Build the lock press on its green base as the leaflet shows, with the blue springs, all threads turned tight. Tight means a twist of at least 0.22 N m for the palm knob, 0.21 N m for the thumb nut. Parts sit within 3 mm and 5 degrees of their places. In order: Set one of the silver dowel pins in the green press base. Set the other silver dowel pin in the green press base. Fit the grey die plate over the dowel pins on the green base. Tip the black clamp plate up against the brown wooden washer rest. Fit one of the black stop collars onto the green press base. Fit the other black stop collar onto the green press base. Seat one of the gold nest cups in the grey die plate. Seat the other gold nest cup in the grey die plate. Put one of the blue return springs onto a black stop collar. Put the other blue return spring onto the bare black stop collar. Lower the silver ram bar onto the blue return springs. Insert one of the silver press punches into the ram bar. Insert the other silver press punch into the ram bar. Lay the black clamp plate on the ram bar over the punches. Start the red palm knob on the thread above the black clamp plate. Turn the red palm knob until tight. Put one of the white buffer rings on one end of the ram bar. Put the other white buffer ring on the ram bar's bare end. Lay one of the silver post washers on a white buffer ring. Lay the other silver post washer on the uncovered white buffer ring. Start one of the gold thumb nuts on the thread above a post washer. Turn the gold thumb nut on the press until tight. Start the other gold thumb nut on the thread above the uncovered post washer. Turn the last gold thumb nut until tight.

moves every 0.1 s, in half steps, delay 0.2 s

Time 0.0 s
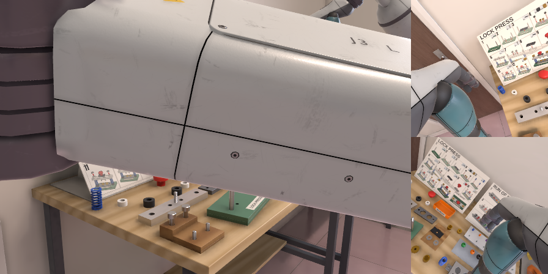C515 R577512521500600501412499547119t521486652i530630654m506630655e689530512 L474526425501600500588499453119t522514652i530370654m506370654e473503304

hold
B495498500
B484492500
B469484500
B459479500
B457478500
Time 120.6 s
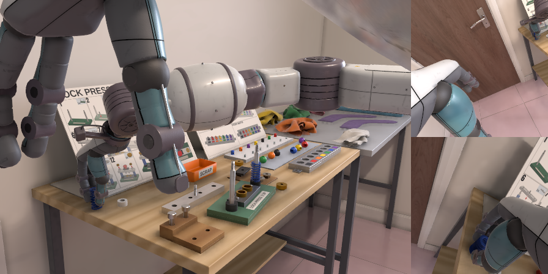C515 R437591457500600500434500575016t522541652i533578654m509577654e565525471 L478524318500600500588500453119t522514652i530370654m506370654e543520211

R519450498
R538440497e528460534
R562432493e538452547
R579434492t501509497i499495499m500495498e550454557
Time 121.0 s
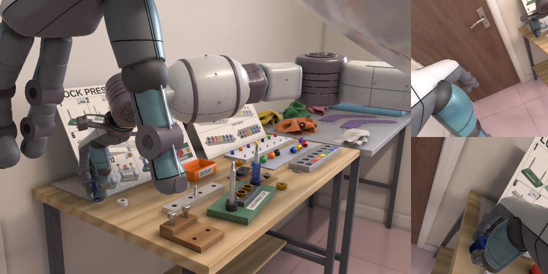C515 R440582457499600500434500575016t521541653i534577654m509577654e568520474 L478524318500600500588500453119t522514652i530370654m506370654e543520211

R592440491499502498500t501511497i499494499m500494498e558460560
R596448491t501512496i499493498e562464558
R600454490e563468556
R602458489t501513496m500493498e564474553
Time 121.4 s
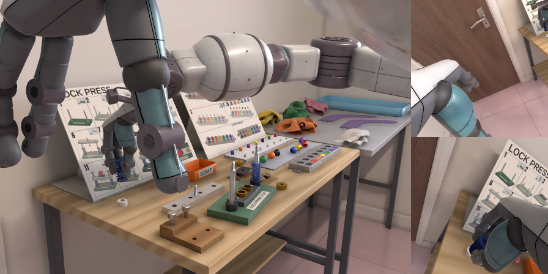C515 R455571455499600500435499576015t521541653i534577654m509577654e576513484 L479524318500600500588500453119t522514652i530370654m506370654e543520211

R604462488e565478550
R604464488e563476545
R605468490e564476542
R605472490e562482539
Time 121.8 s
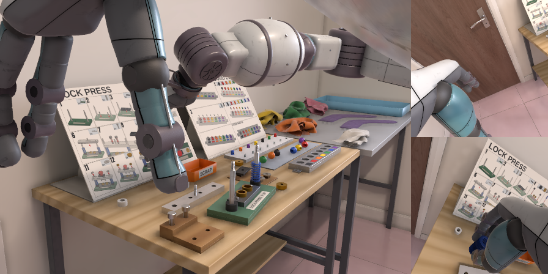C515 R476562453498600500435499576014t521541652i534576654m509576654e589507495 L478523318500600500588500453119t522514652i530370654m506370654e543520211

R606470489e563484536
R606476489e562488534
R600480490e558488529
R589484490e552492526
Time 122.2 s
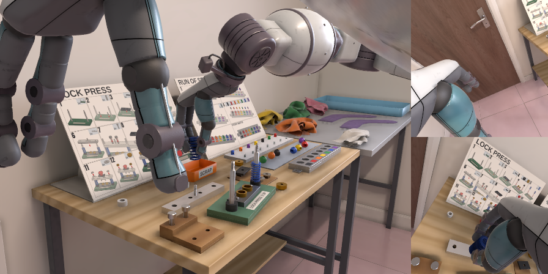C515 R498556450498600500435499576014t521541652i534576654m509576654e603503503 L478524318500600500588500453119t522514652i530370654m506370654e543520211

R569496492e538498518
R546506496e524498509
R521508498e511502506
Rt501508498i499495499m500496498e503502503
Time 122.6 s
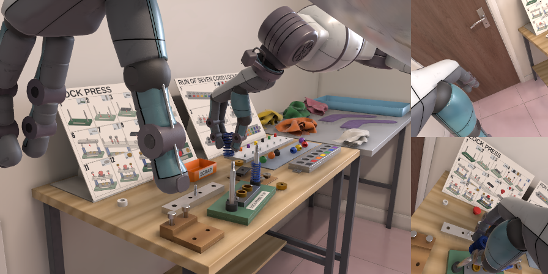C515 R515554448499600500435499576014t521541652i534576654m509576654e615502509 L479523318500600500588500453119t522514652i530370654m506370654e543520211

hold
R502500499
R502500499
R500506500501500502500
